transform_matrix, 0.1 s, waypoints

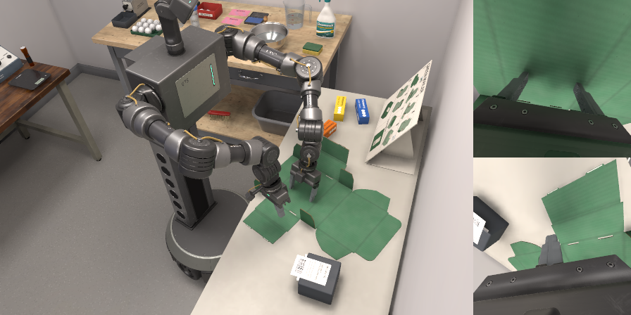R 585 -147 95, 26 -3 -97, -92 31 -26, 0. L 564 28 17, -3 -24 -97, 99 -13 0, 90. Base. Camera 1085 -848 1292, -48 50 -72, 79 61 -11
right matrix: -0.305 -0.916 0.260 0.585 -0.951 0.308 -0.030 -0.147 -0.053 -0.257 -0.965 0.095; gripper: 0.000
left matrix: 0.123 0.992 -0.029 0.564 0.963 -0.126 -0.237 0.028 -0.238 0.001 -0.971 0.017; gripper: 0.090
base: 0.000 0.000 0.000

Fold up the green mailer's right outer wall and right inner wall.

right matrix: -0.306 -0.918 0.252 0.540 -0.950 0.310 -0.028 -0.208 -0.053 -0.248 -0.967 0.060
left matrix: 0.123 0.992 -0.030 0.564 0.964 -0.126 -0.233 0.027 -0.235 0.000 -0.972 0.006
